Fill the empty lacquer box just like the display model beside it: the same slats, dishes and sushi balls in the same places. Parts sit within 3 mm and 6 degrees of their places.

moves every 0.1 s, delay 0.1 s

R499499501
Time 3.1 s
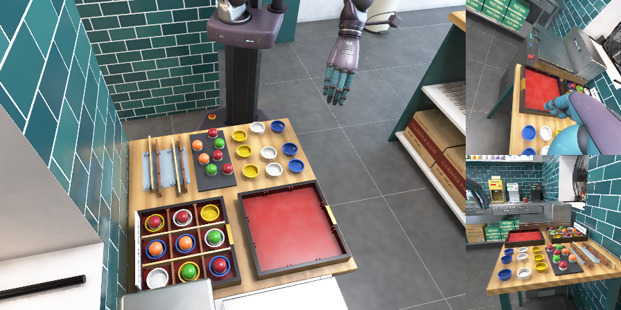C550 R576642432500600500473500404096t515488623i521606624m504606625r487607622l472604602e553565540

B500502499
B499506495
B498511489
B497518483
B496524477
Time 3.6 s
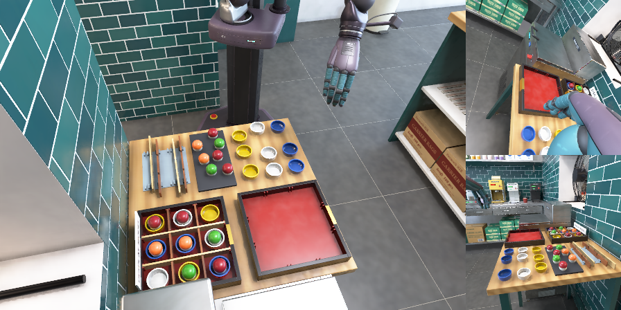C550 R575642430500600500471500404096t515488623i521606624m504606625r487607622l472604602e554566539

B496530472
B495535467
B494541462
B494545457
B494550453
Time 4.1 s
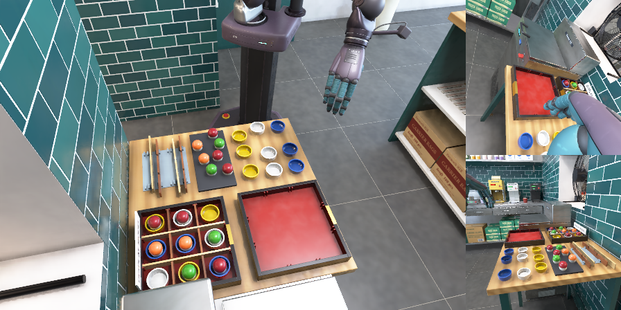C550 R575642420500600500460500408096t515488623i521606624m504606625r487607622l472604602e565566532

B493554449
B493559445
B493562442
B492565439
B492567436
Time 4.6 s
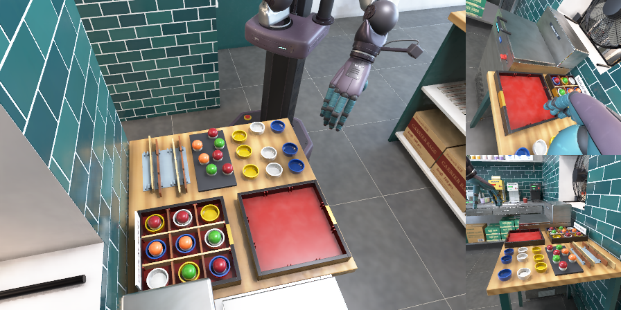C550 R572642403500600500443500418096t515488623i521606624m504606625r487607622l472604602e583566515

B492570434
B492572433
B492573432
B492573432
B492573432
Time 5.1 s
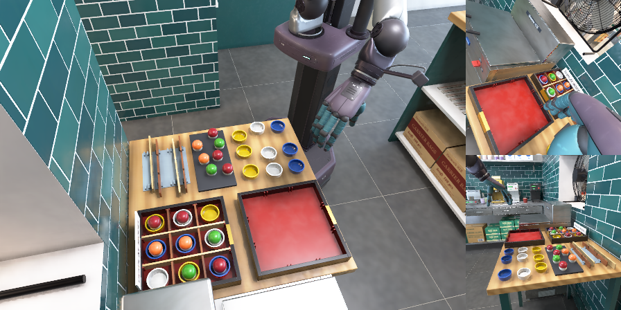C550 R564642385500600500425500433096t515488623i521606624m504606625r487607622l472604602e600566491

B492572432
B492571432
B492570434
B492568436
B493565439
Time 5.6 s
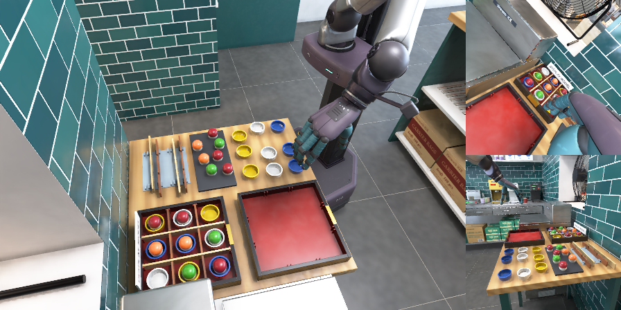C550 R551642368500600500412500453096t515488623i521606624m504606625r487607622l472604602e612565463

B493562441
B493559444
B493555448
B493551453
B494546457
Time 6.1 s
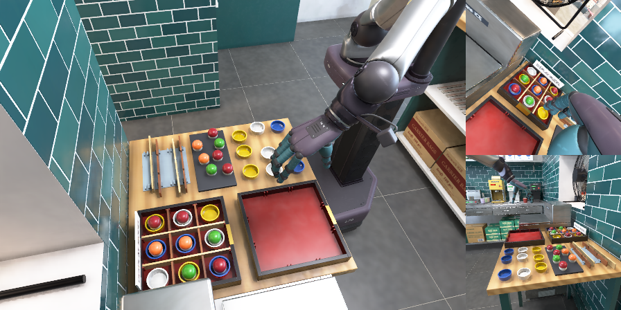C550 R537642357500600500404500472096t515488623i521606624m504606625r487607622l472604602e616565437

B494541461
B495536466
B495531471
B496525477
B497518482
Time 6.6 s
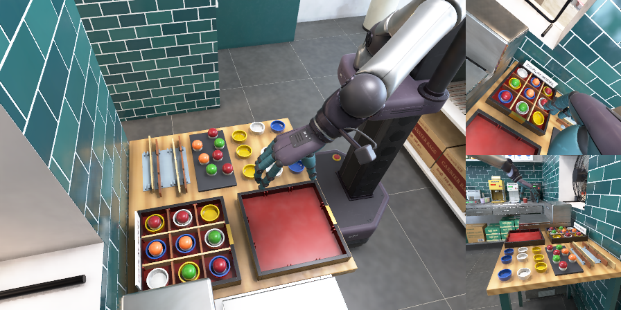C550 R528642351500600500401500484096t515488623i521606624m504606625r487607622l472604602e616565420

B498512488
B499507494
hold
hold
hold
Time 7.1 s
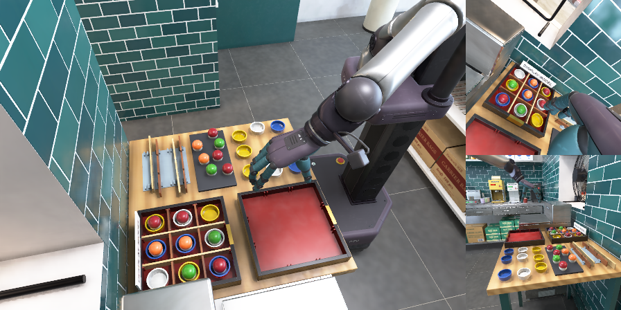C550 R525642350500600500401500487096t515488623i521606624m504606625r487607622l472604602e616565415

R488499514500500501500t500506501i500494501m500493500r500493500l500495503
R474499527500500502500t500511501i500488501m500488500r500488500l500491505
R459499541499499503500t500513501i500486501m500488500r500488500l500491504
R453499547499499504500t500513500i500489500m500488500r500488500l501490504
R450499549499499505500t500512500i500489500m500488500r500488500l501492503
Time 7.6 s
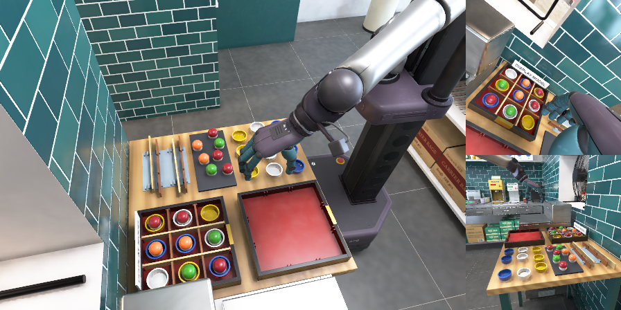C550 R516642358498600500401498486077t515500624i521592626m504594625r488594622l472595607e613564416

R450499550499499505500t500512500i500489500m500488500r500488500l500483502
R450499550499499505500t500512500i500489500m500488500r500488500l500486501
R449499551499499505500t500511500i500488500m500488500r500488500l500491499
R449500551499499506500t500510500i500488500m500488500r500488500l500491499
R449499551499499506500t500509500i500487500m500488500r500488500l500489500
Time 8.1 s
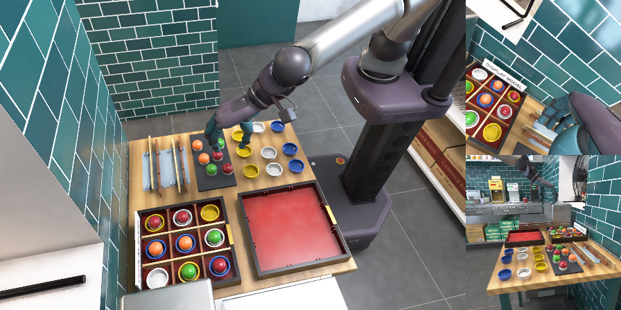C550 R494642379491600499402491484041t515518624i521574626m504574625r488575622l473576609e601561423

R450499551499499506500t500510500i500488500m500488500r500488500l500488500
R450499551499499505500t500510500i500493500m500495500r500494500l500495500
R450501551499499505500t500501500i500498500r500496500l500497500
R451505549499499505500t501509498i500494498m500496499
R457521543499499505500t500503500i500499500m500497500
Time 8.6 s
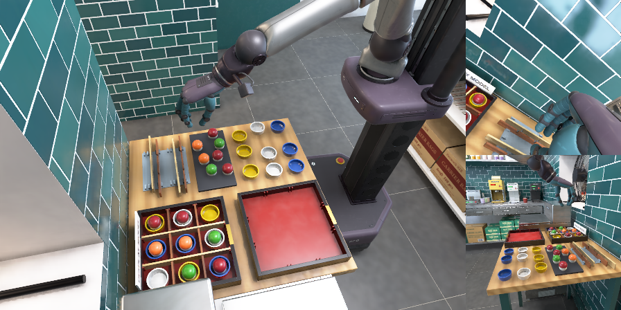C550 R472642400484599497403484483018t515529625i521561626m504563625r488562622l472564609e586561432

R465539535499499506500t501509498i500495499m500498499l500499500
R476556525499499505500t499500500i500502500m500500501
R485565518498499506500i500502500m500500501
R491568512498499505500t499497501m500500501
R495570509498499505500
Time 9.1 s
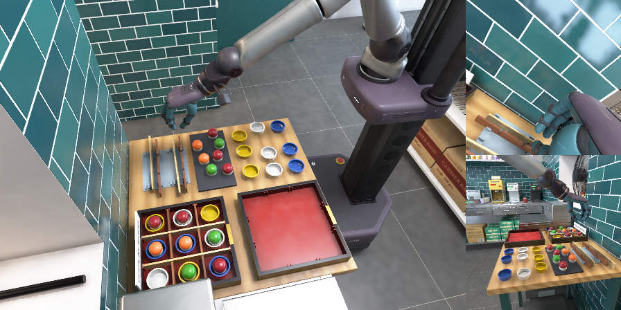C550 R459661412477597496405476482010t515535624i521560625m504560626r488561622l472563609e570567438

R497569506499499505500m500500499
R499567504499499505500
R500557503499499504500
R501546502
R501527502
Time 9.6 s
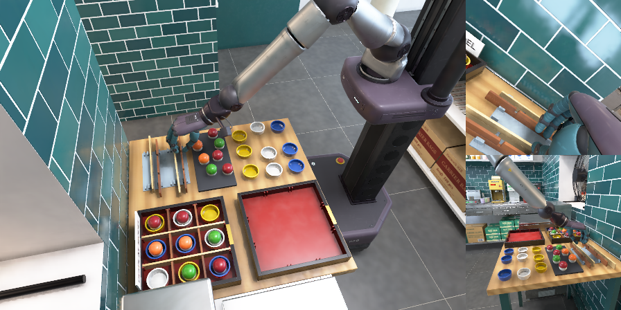C550 R457689413471595494407470481012t515533624i521560625m504560625r488561622l472563609e558582435

R501513501500500501500
hold
hold
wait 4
R502498502
hold
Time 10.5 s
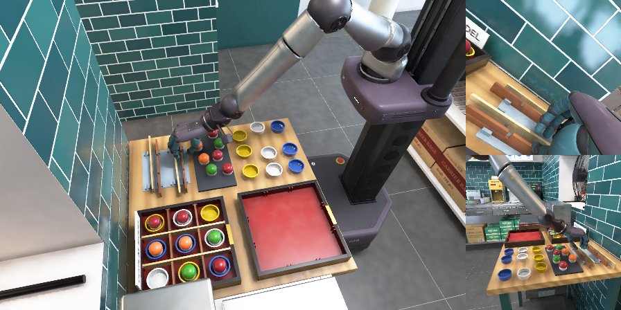C550 R457694413470595494407469481012t515533624i521560625m504560625r488561622l472563609e555587434

hold
hold
hold
R501506501
R501513501
R501517501
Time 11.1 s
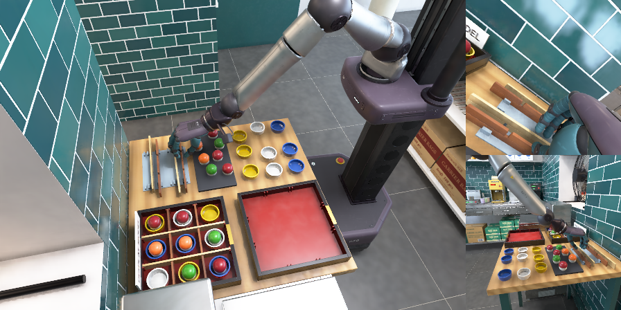C550 R457694414470595494407469480012t515533624i521560625m504560625r488561622l472563609e555587434

R500515501
R500511501
R501509501500499500500t500505500i500496500m500496500r500494500l500495500
R500506501500497500500
R500505501501495501500i500495500m500495500r500494500l500494500
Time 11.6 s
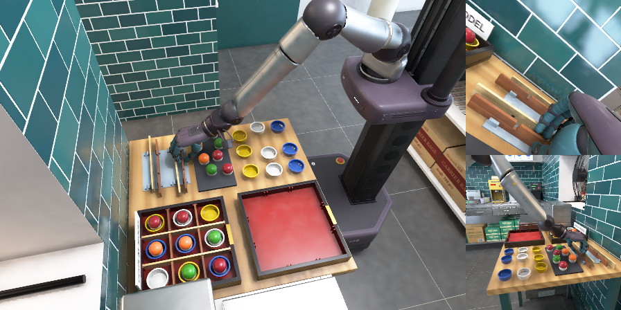C550 R457700414470595494407469480010t515534624i521560625m504560625r487560622l472562609e553591433

R500503501501495501500t500504500i500495500m500495500r500494500l500494500
R500501501t500499500i500495500m500495500r500499499
Rt500501500i500498500m500499500r500498499l501496500
Rt501507497i500497498m500500499r500498499
Rt502514495i499495497m500499498r500499500
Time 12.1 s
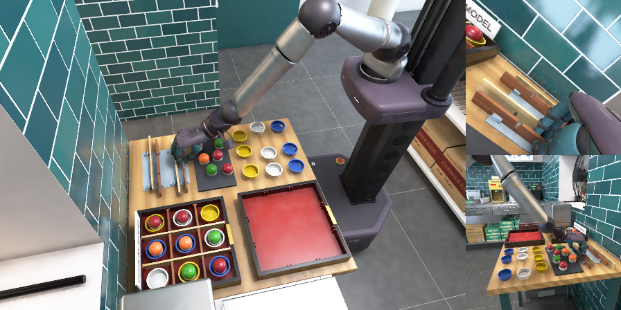C550 R457702414470595493408469475003t515536625i521554626m504554626r487554622l472553609e550592436

Rt502516494i499494497m500498498r501498499
R501496501501498500500m500497499r501497499
R500490501502493500500t501513496i500493498
R501480501503492501500
R502470502502494501500
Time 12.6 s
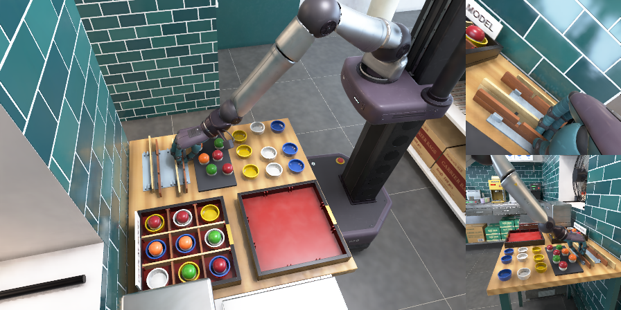C550 R457701414470595494409469472001t515539624i521555625m504554625r488553622l473552609e550591438

R504469501
R504479501
hold
hold
R500499501
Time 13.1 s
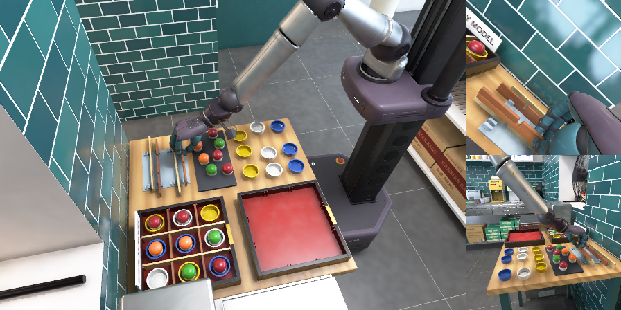C550 R458692414469595494411469467000t515539624i521555626m504554625r488552622l473552609e552584442

hold
R502497499500500499500i499491496
R511489492500500497500
R521481483501500495500
R534480471501500492500
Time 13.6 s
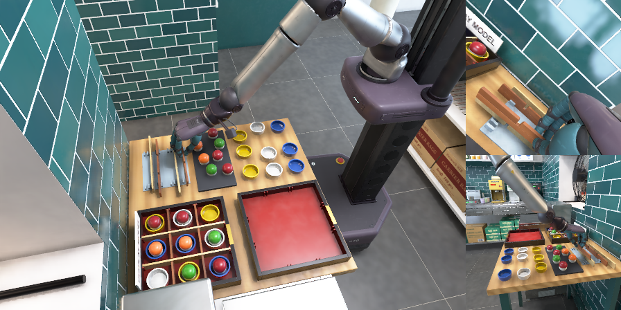C550 R459691412471596494410471467000t515539624i521555625m504554625r488552622l473552609e553583442

R544486462502500490500
R550494456502500488500
R551497454503500487500
R551498454503501487500
R551498455503501487500
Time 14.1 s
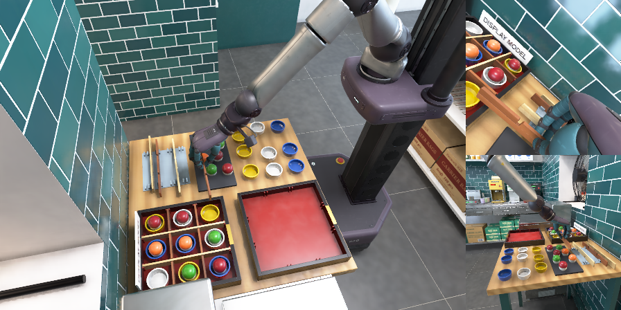C550 R478686396486599497407486466000t515539624i521555625m504554625r488552622l473552609e566575431

R552499455503501487500
R552499455503500487500
R552499455503500487500
R552498455503500488500
R552499455503501488500
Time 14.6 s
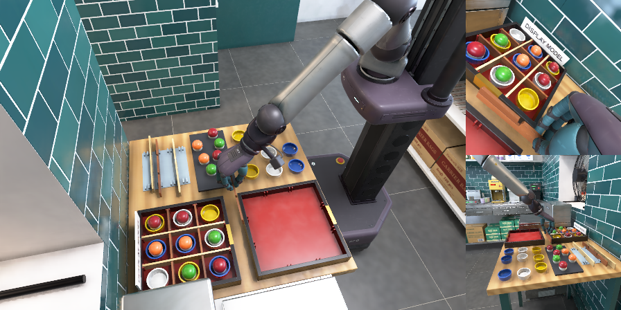C550 R501686377505600501406505467000t515539624i521555625m504554625r488552622l473552609e581574418

R551499455502501488500
R550501456502501488500
R546502459502500488500
R538508467502500491500
R527511477501500494500
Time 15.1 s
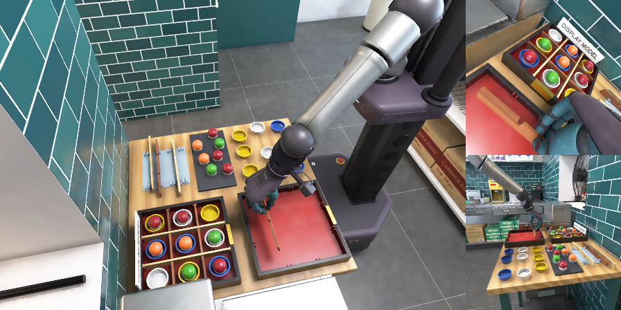C550 R522687358522597505408523469000t515539624i521555625m504554625r488552622l473552609e591576410

R516510488
hold
hold
Rt500513495i499493497
hold
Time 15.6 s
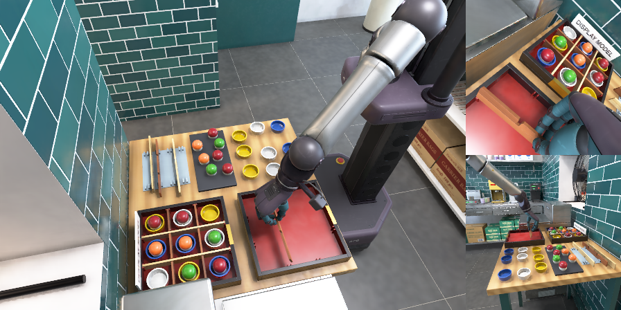C550 R528690354526596506409526469000t515539624i521555625m504554625r488552622l473552609e593579407

hold
R499502501501500498500
R498504500502500496500
R498507500
R499508499
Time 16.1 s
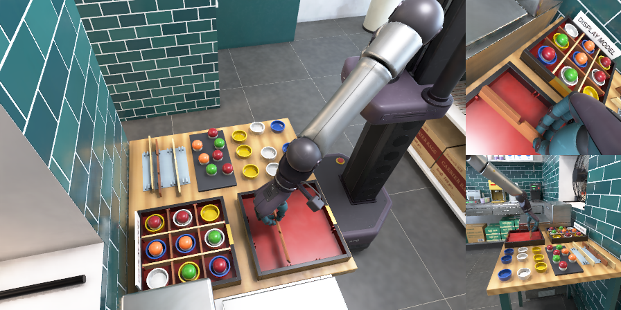C550 R527691354528596507409529469000t515539624i520555625m504554625r488552622l473552609e592580407

R501506499
R501503499t499512496i500491497r500498499
R501502499498500500500
R501502501497500500500
R500502502
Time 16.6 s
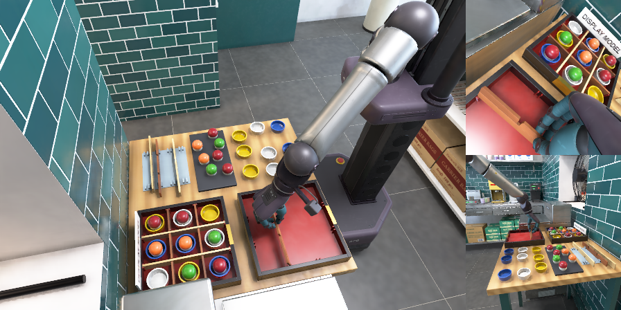C550 R527694353529595507410530469000t515539624i521555625m504554625r488552621l473552609e590582406

R499501502
R499500502499500504500
R500500502498500509500
R504500502497500516500
R507500502496500520500
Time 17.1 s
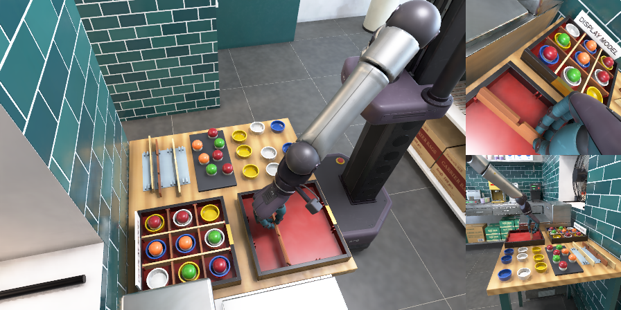C550 R527694353524597504408524468000t515539624i521555625m504554625r488552621l473552609e591582406

R508501502496500519500
R507502503496500517500
R506502503497500514500
R506502503497500513500
R504501502498500509500
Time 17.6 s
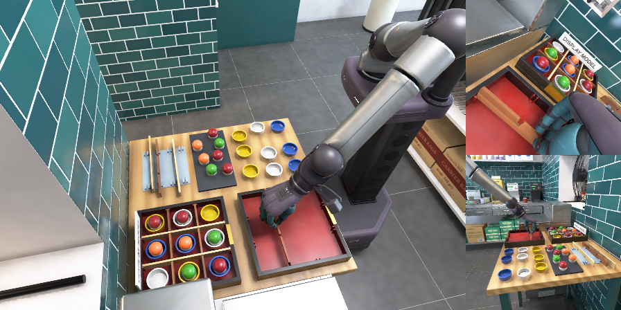C550 R528695353500600499405499467000t515539624i521555625m504554625r488552621l473552609e608583400

hold
hold
hold
R501504501
R501509501
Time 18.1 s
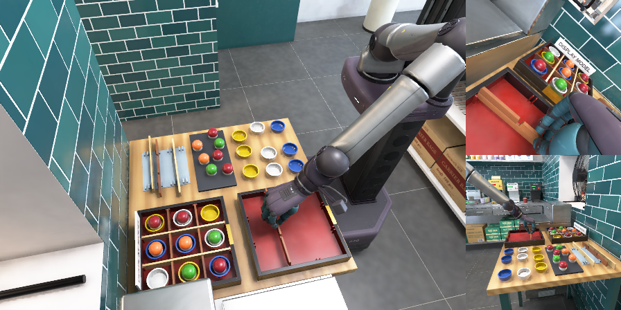C550 R529695353494600497406493468000t515539624i521555625m504554625r488552621l473552609e615586398

R501512501
R500511501
R500506501
hold
hold
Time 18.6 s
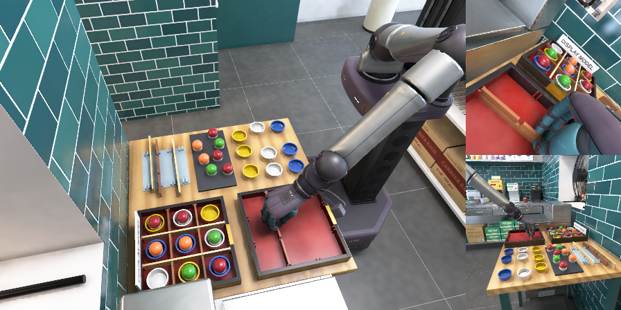C550 R529699353494600497406493468000t515539624i521555625m504554625r488552621l473552609e615589396

hold
Rt500510496i500495498m500499499r500499499
Rt500503499i500498500m500499500r500499500
Rt500499500i500501500m500501500r500501500l500501500
Rt500497500i500503500m500503500r500504500l500504500
Rt500495500i500505500m500506500r500506500l500506500
Rt500492500i500509500m500509500r500511500l500511500
Rt500494500i500506500l500508500
Rt500497500l500507500
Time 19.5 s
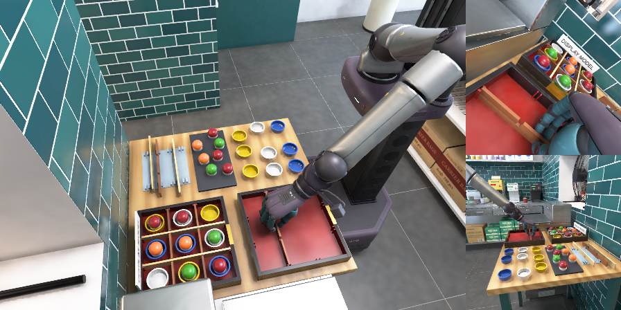C550 R529699353494600497406493468012t515533624i521560626m504560625r488558621l473558609e615589396

Rl500504500
hold
hold
R501495501
R501490501
